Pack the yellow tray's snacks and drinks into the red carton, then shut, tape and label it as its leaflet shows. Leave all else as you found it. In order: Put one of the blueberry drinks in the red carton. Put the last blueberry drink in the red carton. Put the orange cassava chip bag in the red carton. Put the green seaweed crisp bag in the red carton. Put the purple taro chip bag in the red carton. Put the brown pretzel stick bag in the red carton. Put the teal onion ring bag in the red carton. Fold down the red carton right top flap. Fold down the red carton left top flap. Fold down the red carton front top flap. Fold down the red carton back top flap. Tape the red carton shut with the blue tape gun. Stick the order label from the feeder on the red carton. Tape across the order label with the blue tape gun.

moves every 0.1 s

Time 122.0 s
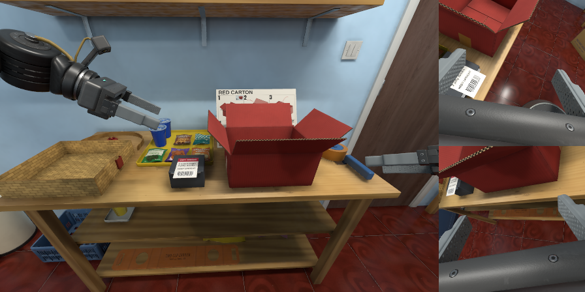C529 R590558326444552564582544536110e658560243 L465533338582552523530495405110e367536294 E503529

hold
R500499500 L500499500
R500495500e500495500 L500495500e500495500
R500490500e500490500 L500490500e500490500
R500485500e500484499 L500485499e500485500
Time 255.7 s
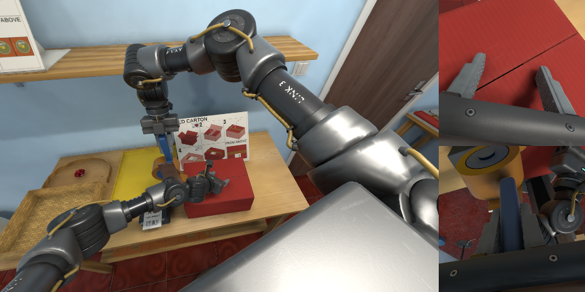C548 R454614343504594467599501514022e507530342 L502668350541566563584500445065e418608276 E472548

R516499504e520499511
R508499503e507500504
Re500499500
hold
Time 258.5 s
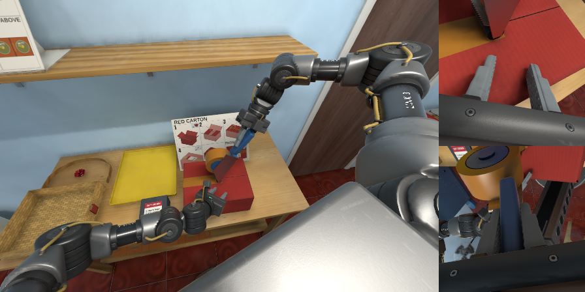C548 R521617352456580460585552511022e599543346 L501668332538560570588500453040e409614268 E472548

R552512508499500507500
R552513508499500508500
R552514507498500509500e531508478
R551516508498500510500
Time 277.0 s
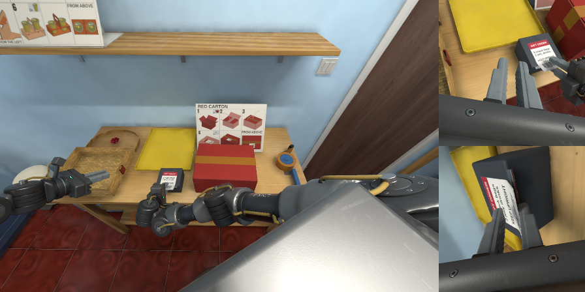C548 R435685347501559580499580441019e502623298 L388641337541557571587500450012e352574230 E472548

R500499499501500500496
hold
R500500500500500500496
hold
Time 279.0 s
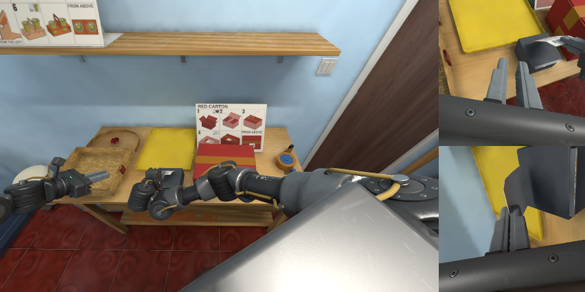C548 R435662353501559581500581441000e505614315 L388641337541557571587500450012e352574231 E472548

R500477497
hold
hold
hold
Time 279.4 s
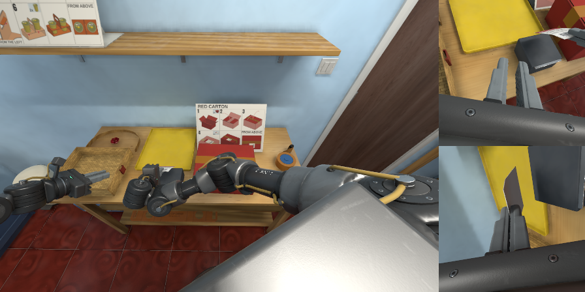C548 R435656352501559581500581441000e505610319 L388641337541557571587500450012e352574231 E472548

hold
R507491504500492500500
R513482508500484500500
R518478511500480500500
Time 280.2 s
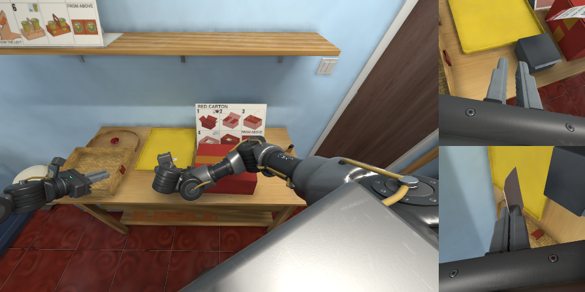C548 R445645357471559575522580445000e532609335 L388641337541557571587500450012e352574230 E472548

R527489505500480501500
R526492505500483501500
R524494505501486501500e548544455
R522495504501487500500e537540450
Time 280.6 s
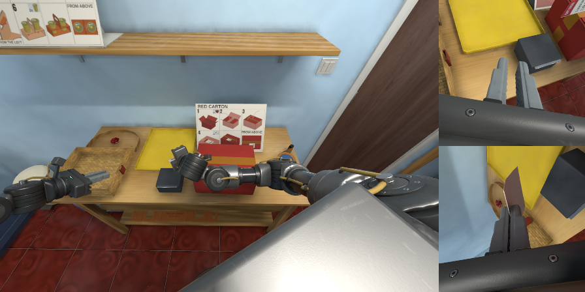C548 R455641358453559565534580452000e555626323 L388640337541557571587500450012e351574230 E472548

R521497504501488500500e524535449
R523499504501489500500e513530450
R524500504500489501500e506519464
R527500503500488500500e513504489 L507501502500501500500
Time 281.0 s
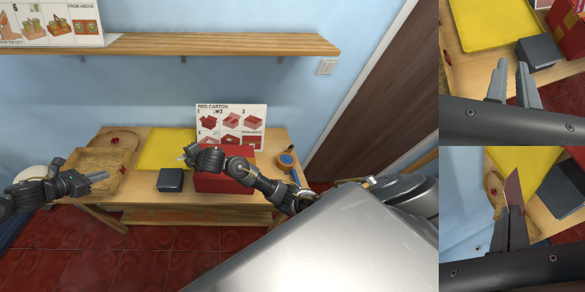C548 R464640360442558557541581459000e562637305 L388641337541557571587500450012e352574231 E472548

R535502503500484500500e531489513 L527504508500504500500
R540501504500481499500e547479524 L546508513500507500500
R544502504499480499500 L555509516499509501500
R544501504499479499500 L557509516499509501500
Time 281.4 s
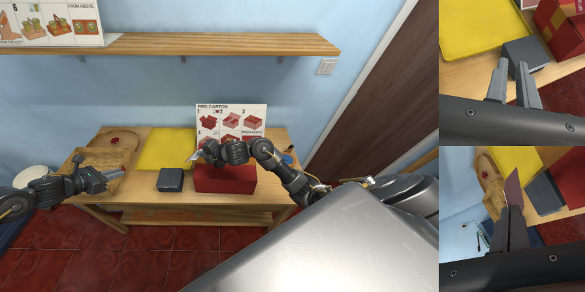C548 R479640361431558543550581470000e578631310 L403643341547558567582500443012e356577239 E472548

R543501502499479500500 L556509515500508500500
R542503502499479500500 L554509513500508500500
R541508501499479500500 L553509514500508500500
R540514501500480500500 L554509515500509500500
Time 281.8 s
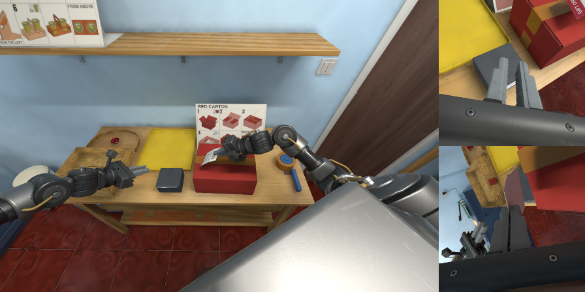C548 R496642362422559520557581485000e597620314 L426647348554558561575500434012e364581253 E472548

R538520500500482500500 L555510515500509500500
R533524500500484500500 L555509515500509500500
R524524499e508496497 L555509514500508500500
R515523499e504503493 L554509514500508501500
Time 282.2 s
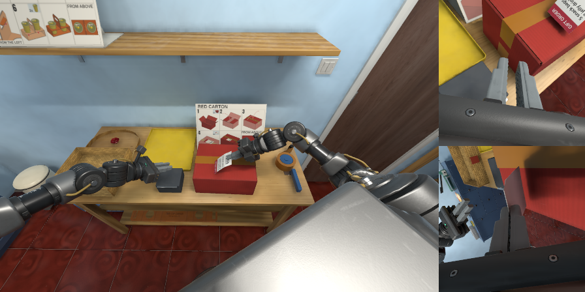C548 R510650362419559503559581497000e604615313 L448651353561558553566500425012e377585265 E472548

R510521498e502505492 L554509514500509501500
R509520500 L554508515500509500500
R509520500 L554509515499508500500
R508520500 L548508513499507500500
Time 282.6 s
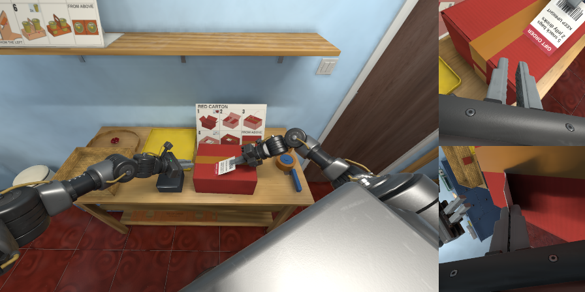C548 R514659362419559503559581497000e605617310 L471655360568558545556499417012e395588278 E472548

R507518500 L528504507500504501500
R505515499
R501508498 L499499499
hold
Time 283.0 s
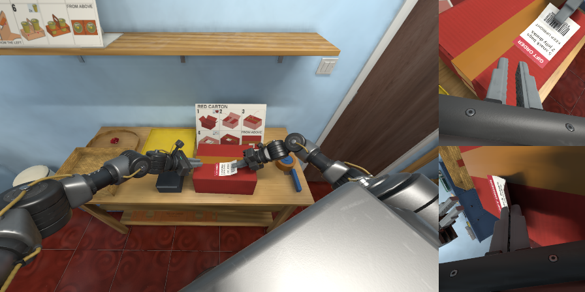C548 R516665362419559503559581497000e605618308 L478656361568559542553500415012e402588281 E472548

R499500499
hold
hold
L500500500
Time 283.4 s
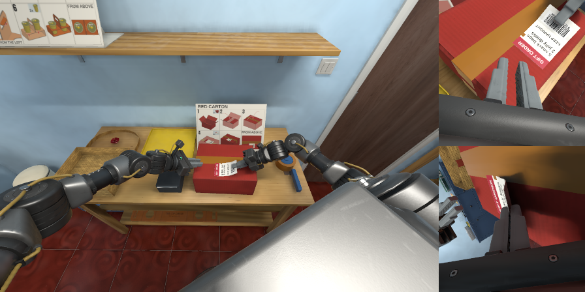C548 R516665361419559504559581497000e605618308 L478656361568559543553500415012e402588281 E472548

R498499500 L503502500
R496499500 L515508501
R494500501500499500500 L527514502
L532517503500499500500
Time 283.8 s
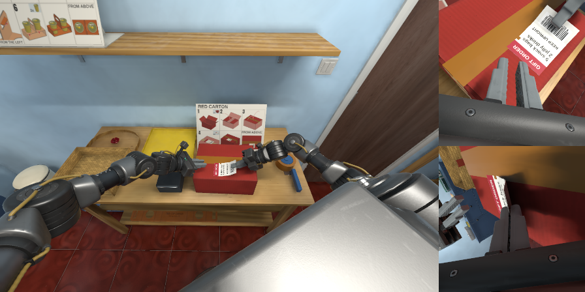C548 R515665362419559503559581498000e605618309 L484659362569559542553500415012e408591283 E472548

L531517504500498500500
L526517502
L519516501500498500500
L511515500
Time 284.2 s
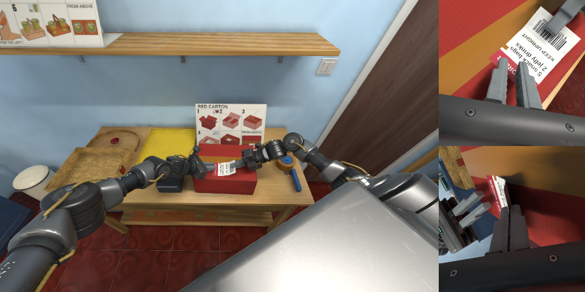C548 R514665362419559503559581498000e604618309 L494666363568559544554500416012e418596283 E472548

R500499499500500500512 L506513499
R500498499 L502507499501499500500
R502497498
R510497499
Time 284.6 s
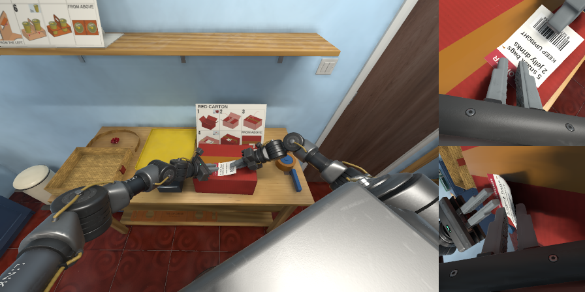C548 R515665362419559503559581498012e605618309 L496668363568558545555500417012e421598283 E472548

R519496500 L502505500
R526493501 L510505500499499501500
R531490500 L519505499499498501500
R536486500 L523505498499497501500
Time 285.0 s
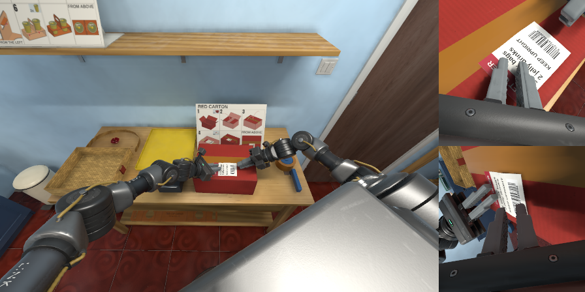C548 R524662362419559503559581498012e612614307 L500668364567558546556500417012e424598283 E472548

R540484499501500500507 L523505498499497500500
R542483501504499499500e527478488 L523505498499498500503
R544483503507499498520 L522506498499498501503
R546483506511499498500 L523506498500497501500
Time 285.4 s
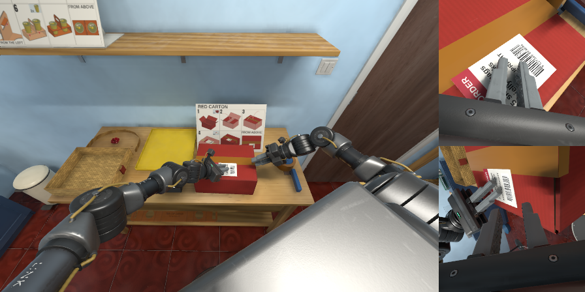C548 R541655362420560506560580503033e623604303 L509668363566557549559500420015e430600284 E472548

R547484507514498498516 L525505499
R549485509517498497500 L525505499500497501500
R543486508516498497500 L520505499
R524492505509499498500 L511505499
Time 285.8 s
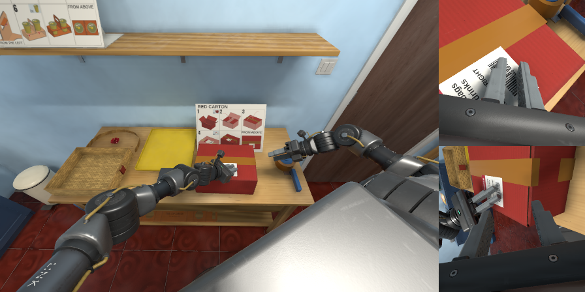C548 R560648364422560517563575521049e633594295 L519668363564557551562500422015e437602283 E472548

hold
R499501502500500500500
hold
R501501501500500500516 L498504500
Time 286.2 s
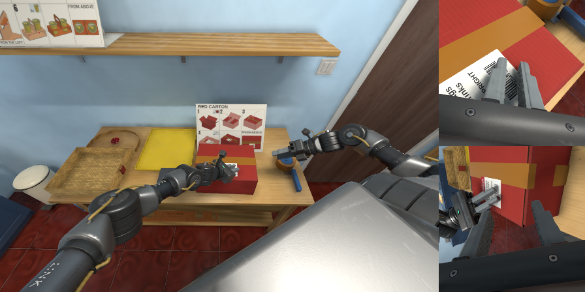C548 R563648365422560518563574523049e635593294 L520668362565556552562500422015e439602283 E472548

R514496503505499499500 L496494498
R533489506512499498531e510493484 L491479498499499501509
R544485507516498497500 L479470498
R547484506518498497500 L465471497500499500520
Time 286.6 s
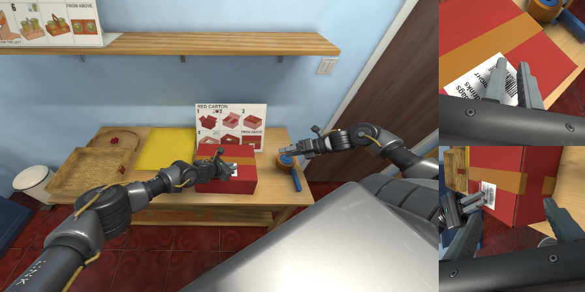C548 R573644366423559525564569534080e637590288 L516661361563557552563500422016e430598284 E472548

R533487505514498497500 L454478496
R515494502 L451482497500499499516
L449485498
L449486499500499500511
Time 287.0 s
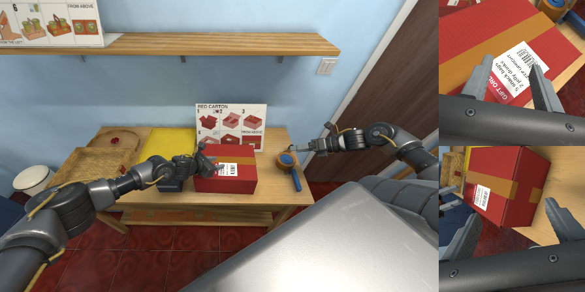C548 R582641368424558531565562543080e640587285 L497653360563557553564500424046e410593282 E472548

L450485498500499500500
L451484497500499500511
L449485497
L450485498500499500511
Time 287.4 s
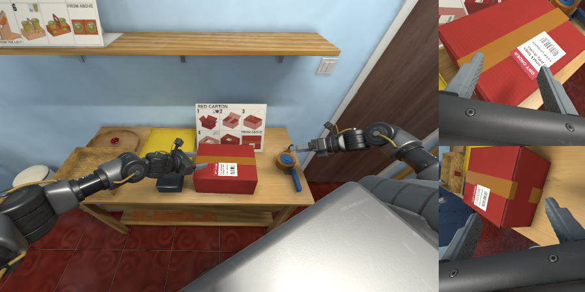C548 R582641368424558531565562543080e640587285 L476647360562557554566500425068e394588277 E472548

L450486498
L450485498499499500511
L449485497499498500500e470482484
L450485498e472482482
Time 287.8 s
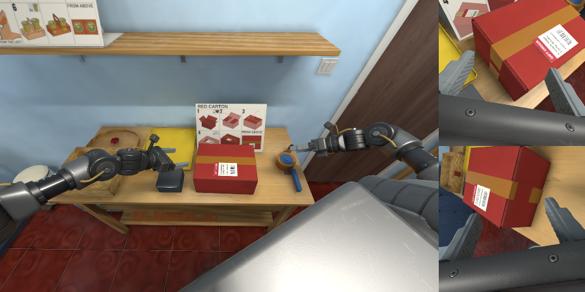C548 R582641368424558531565563543080e640587285 L456641359560558555567500426090e381581270 E472548

L465490498e481488486
L484495499e492495494
L497499500500500500500e498499498
hold
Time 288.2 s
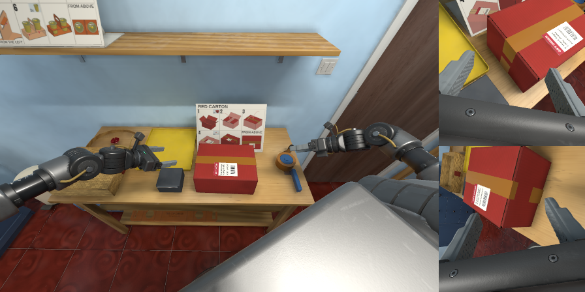C548 R582641368424558531565562543080e640587285 L446638358560558555568500426090e376578267 E472548

hold
hold
hold
R499499500
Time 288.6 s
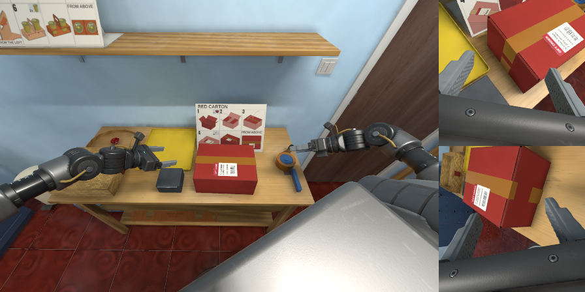C548 R582641368424558531565562543080e640588285 L446638358560558555568500427090e376578267 E472548

R499499500
hold
hold
hold
